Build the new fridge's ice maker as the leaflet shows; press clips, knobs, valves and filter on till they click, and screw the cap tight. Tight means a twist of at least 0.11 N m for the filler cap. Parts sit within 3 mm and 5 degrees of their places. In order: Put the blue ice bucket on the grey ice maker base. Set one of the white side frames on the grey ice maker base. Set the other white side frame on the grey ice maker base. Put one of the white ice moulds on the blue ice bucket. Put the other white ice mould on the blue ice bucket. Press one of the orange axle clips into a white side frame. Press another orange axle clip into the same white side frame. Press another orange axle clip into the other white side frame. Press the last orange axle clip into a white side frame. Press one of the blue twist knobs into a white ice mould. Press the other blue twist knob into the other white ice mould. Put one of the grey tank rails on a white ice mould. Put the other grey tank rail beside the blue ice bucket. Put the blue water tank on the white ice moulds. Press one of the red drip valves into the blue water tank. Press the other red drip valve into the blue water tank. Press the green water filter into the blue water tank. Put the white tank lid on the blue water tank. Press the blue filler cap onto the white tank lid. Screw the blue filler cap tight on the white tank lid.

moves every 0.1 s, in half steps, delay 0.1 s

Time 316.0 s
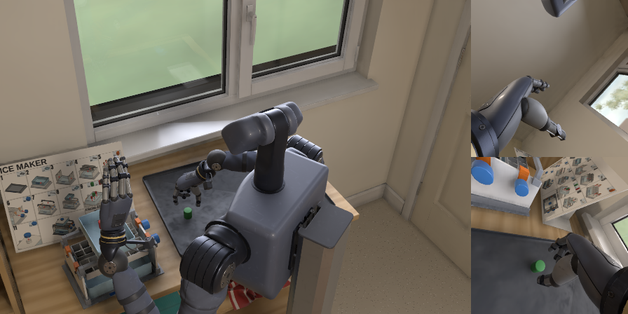C539 R468863626501600500400501509059t515501626i518593627m505557610r490540566l478539559e571809620 L432735520463453580451583526096t515512623i521394624m504394625r487393622l472396602e477834451

Rt500487497i505513497m502546515
Rm501528502
hold
hold
hold
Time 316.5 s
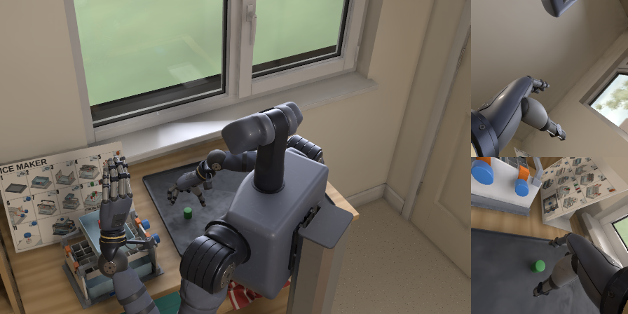C539 R468863626501600500400501509096t515488623i523602625m506606626r490540566l478539559e571809620 L432735520463453580451583526096t515512623i521394624m504394625r487393622l472396602e477834451

R500502500t500511501i501495500m500493500
R500504500t500517501i501490500m500488500
R501504498t500515501m500489500
Rt500513500i500496498m500489500
R500500500t500513500i500493499m500488500
Rt500506500i500489500m500488500
